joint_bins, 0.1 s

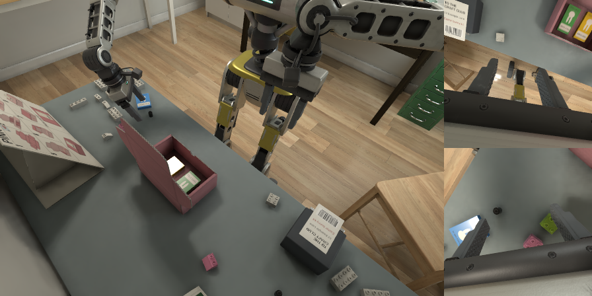R joints 89 56 -117 93 112 -66 -106, 392 -265 92, -25 28 -93, 74 67 0, 95. L joints 124 58 -107 125 104 -87 65, 368 214 327, 14 0 -99, 0 -100 0, 60. Torso joints 462. Base. Camera 764 325 699, -52 -33 -79, -58 81 5

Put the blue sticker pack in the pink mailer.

132 127 122 127 129 124 112 229 129 128 128 128 129 127 128 139 127 128 128 128
